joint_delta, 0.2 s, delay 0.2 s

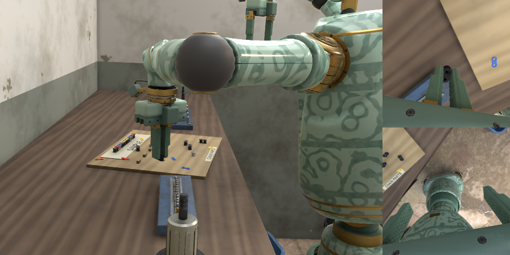R joints 142 33 -95 106 -92 120 -146, 394 -118 1171, 0 0 -100, 0 -100 0, 110. L joints 125 86 -118 129 121 -103 60, 368 375 920, 1 -1 -100, -26 -97 0, 11. Torso joints 265. Camera -229 1091 1205, 57 -79 -23, -81 -59 5

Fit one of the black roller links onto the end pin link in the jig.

R498500499501499498501500 L550739513554539326255497 T501
